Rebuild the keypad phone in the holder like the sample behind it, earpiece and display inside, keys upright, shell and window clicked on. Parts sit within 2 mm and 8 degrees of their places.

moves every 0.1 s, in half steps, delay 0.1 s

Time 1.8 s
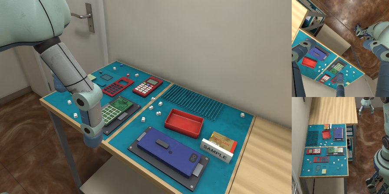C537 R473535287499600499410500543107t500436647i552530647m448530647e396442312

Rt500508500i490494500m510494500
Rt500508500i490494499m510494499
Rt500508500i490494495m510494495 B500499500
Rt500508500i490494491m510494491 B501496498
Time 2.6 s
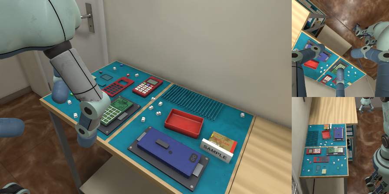C537 R477535284499600499411500545054t500457645i527515634m473515634e400442310

Rt500513490i495497499m505497499 B506471486
Ri495497500m505497500 B506469484
Rt500507497i496498500m504498500 B507467483
Rt500505499 B507465482
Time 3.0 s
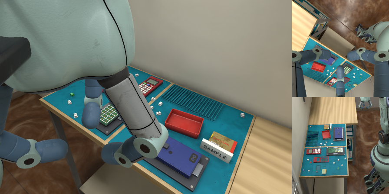C537 R489535276499600499413500549033t500472633i520511633m480511633e412442306

Rt500505500 B507464482
Rt500505500 B507464482
Rt500503499i498499499m502499499 B507465483
Rt500506497i493496496m507496496 B506467484
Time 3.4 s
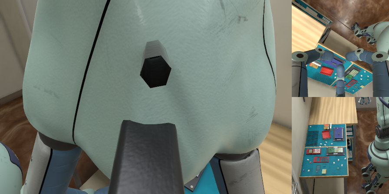C537 R502535266499600500415500553026t500477633i517510633m483510633e427442300

Rt500501499i498499499m502499499 B506471485
Rt500501501i502501501m498501501 B505474487
B504478489
B503483491
